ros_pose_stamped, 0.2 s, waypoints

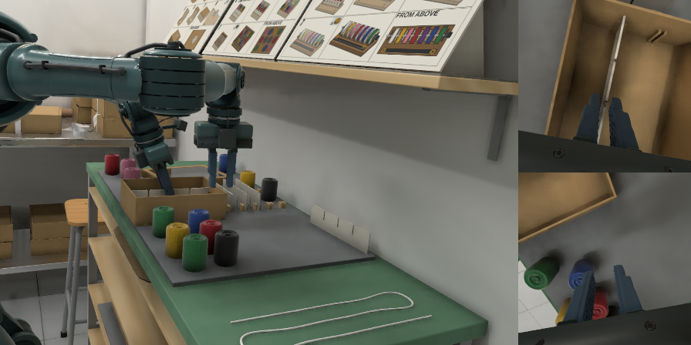R 464 -268 123, 3 1 -100, 94 -34 3, 24. L 439 -81 56, 35 -6 -93, -18 -98 0, 13. Base. Camera -69 -1077 369, 60 77 -22, 80 -60 9
right_pose: {position: {x: 0.4642, y: -0.2676, z: 0.1231}, orientation: {x: 0.820, y: 0.572, z: 0.017, w: 0.005}}
right_gripper: {position: 0.0243}
left_pose: {position: {x: 0.4394, y: -0.0812, z: 0.0558}, orientation: {x: 0.979, y: -0.089, z: 0.181, w: 0.015}}
left_gripper: {position: 0.0129}
base: {forward: 0.0000, left: 0.0000, turn_left: 0.000}

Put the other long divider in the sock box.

right_pose: {position: {x: 0.4958, y: -0.2853, z: 0.1172}, orientation: {x: 0.809, y: 0.584, z: 0.053, w: 0.044}}
right_gripper: {position: 0.0311}
left_pose: {position: {x: 0.4403, y: -0.0771, z: 0.0901}, orientation: {x: 0.978, y: -0.114, z: 0.175, w: 0.014}}
